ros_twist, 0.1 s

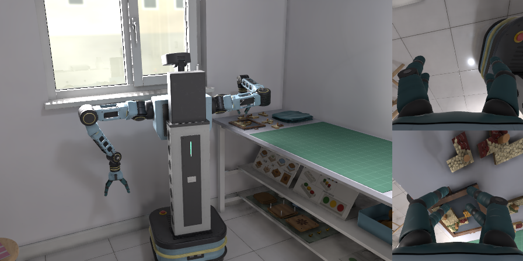R 343 -499 820, -1 1 -100, -24 -97 -1, 31, tips 19 -23 131, 19 24 131, -19 23 131, -19 -23 131. L 101 394 458, 0 0 -100, 0 -100 0, 112, tips 19 66 131, 19 -66 131, -19 -66 131, -19 66 131. Base. Camera -1837 407 1365, 93 -24 -28, -26 -97 -2

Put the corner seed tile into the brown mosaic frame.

right_twist: {linear: {x: 0.084, y: -0.042, z: -0.042}, angular: {x: -0.02, y: -0.03, z: -0.49}}
right_gripper: {position: 0.031}
right_thumb: {thumb_x: 0.000, thumb_y: 0.000, thumb_z: 0.000}
right_index: {index_x: 0.000, index_y: 0.000, index_z: 0.000}
right_middle: {middle_x: 0.000, middle_y: 0.000, middle_z: 0.000}
right_ring: {ring_x: 0.000, ring_y: 0.000, ring_z: 0.000}
left_twist: {linear: {x: 0.003, y: -0.001, z: 0.000}, angular: {x: 0.00, y: 0.00, z: 0.00}}
left_gripper: {position: 0.112}
left_thumb: {thumb_x: 0.000, thumb_y: 0.000, thumb_z: 0.000}
left_index: {index_x: 0.000, index_y: 0.000, index_z: 0.000}
left_middle: {middle_x: 0.000, middle_y: 0.000, middle_z: 0.000}
left_ring: {ring_x: 0.000, ring_y: 0.000, ring_z: 0.000}
cmd_vel: {linear: {x: 0.000, y: 0.000}, angular: {z: 0.00}}
